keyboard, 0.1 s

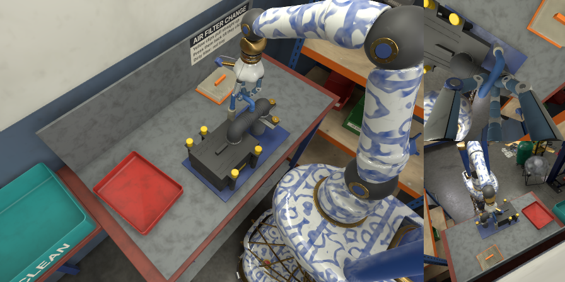R 114 645 592, 1 100 0, 69 0 72, 7, tips 0 -20 145, 5 5 144, -5 5 144. Base. Camera 1725, 1 85 53, 100 -1 0

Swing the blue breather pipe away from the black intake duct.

> r6 z32
